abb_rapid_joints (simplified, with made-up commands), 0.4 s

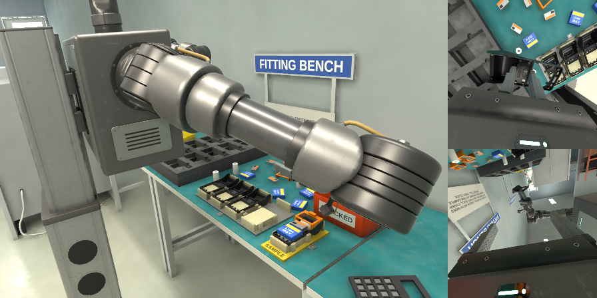R joints 54 61 -90 103 0 48 53, 440 -186 215, 0 100 0, -100 0 0, 110. L joints 104 51 -112 129 -65 -10 -51, 456 279 209, 21 -15 -97, -59 -81 -1, 26. Torso joints 686. Base. Camera -94 -799 553, 43 84 -34, 87 -48 -8
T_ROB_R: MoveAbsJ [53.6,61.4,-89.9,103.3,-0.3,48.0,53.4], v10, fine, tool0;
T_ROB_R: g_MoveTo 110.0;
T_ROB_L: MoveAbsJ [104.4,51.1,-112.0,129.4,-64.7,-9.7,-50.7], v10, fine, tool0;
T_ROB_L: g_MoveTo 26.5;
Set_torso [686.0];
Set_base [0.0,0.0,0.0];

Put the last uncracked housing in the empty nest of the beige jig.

T_ROB_R: MoveAbsJ [53.7,61.4,-89.9,103.4,-0.3,48.0,53.5], v10, fine, tool0;
T_ROB_L: MoveAbsJ [102.6,37.8,-107.9,131.2,-58.9,-12.3,-53.3], v400, fine, tool0;
T_ROB_L: g_MoveTo 16.7;
